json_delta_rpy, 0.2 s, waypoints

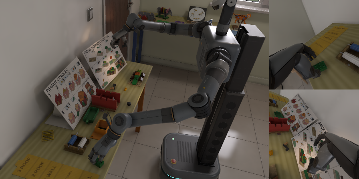R 660 -178 253, 0 0 -100, 91 41 0, 28, tips 18 15 108, 27 77 109, 6 44 75, -13 40 67. L 621 602 61, 22 -10 -97, -44 -90 0, 46, tips 17 -15 123, 26 -78 125, 6 -78 124, -13 -40 66. Camera 424 1286 977, 5 -81 -59, -99 -12 7

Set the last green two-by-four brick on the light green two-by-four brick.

{"right": {"position": {"x": 0.4, "y": 0.1, "z": -0.2}, "thumb": {"thumb_x": -0.9, "thumb_y": 0.5, "thumb_z": 1.0}, "index": {"index_x": 0.1, "index_y": -0.1, "index_z": 0.0}, "middle": {"middle_x": 0.0, "middle_y": 0.0, "middle_z": 0.1}, "ring": {"ring_x": -0.3, "ring_y": 0.5, "ring_z": 0.0}}, "left": {"position": {"x": -1.0, "y": 2.5, "z": -20.3}, "rotation": {"roll": 0.0, "pitch": 0.0, "yaw": -0.1}, "thumb": {"thumb_x": 0.1, "thumb_y": -0.3, "thumb_z": 0.0}, "index": {"index_x": 0.2, "index_y": 0.0, "index_z": 0.0}, "ring": {"ring_x": -0.3, "ring_y": 0.0, "ring_z": 0.1}}}
